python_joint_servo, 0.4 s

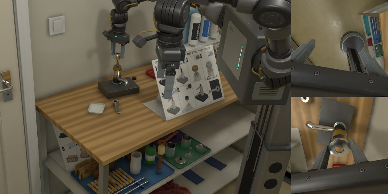R joints 102 55 -121 72 -72 13 58, 534 -554 1026, -1 0 -100, 75 -66 0, 48. L joints -26 147 35 89 -84 49 123, 482 411 1371, 0 0 -100, 0 -100 0, 110. Torso joints 855. Base. Camera 693 1381 1890, -14 -86 -50, -99 12 8
right.servo_j([1.778, 0.965, -2.110, 1.251, -1.260, 0.226, 1.014])
right.gripper.move(0.048)
left.servo_j([-0.448, 2.558, 0.605, 1.561, -1.468, 0.853, 2.138])
left.gripper.move(0.110)
torso.move(0.855)
base.move(0.000, 0.000, 0.000)

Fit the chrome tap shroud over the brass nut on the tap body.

right.servo_j([1.731, 0.961, -2.105, 1.240, -1.221, 0.215, 1.017])
right.gripper.move(0.038)
left.servo_j([-0.449, 2.559, 0.605, 1.560, -1.468, 0.853, 2.138])
